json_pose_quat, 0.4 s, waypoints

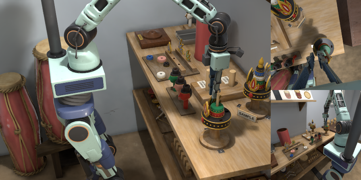R 484 -323 210, 0 -1 -100, -1 -100 1, 16. Base. Camera -64 -1462 1045, 17 82 -55, 97 -23 -4
{"arm": {"position": [0.484, -0.323, 0.210], "rotation": [0.004, 1.000, -0.006, -0.001], "gripper": 0.016}, "base": [0.000, 0.000, 0.000]}

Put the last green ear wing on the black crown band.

{"arm": {"position": [0.466, -0.264, 0.239], "rotation": [0.004, 0.997, -0.080, 0.000], "gripper": 0.024}}
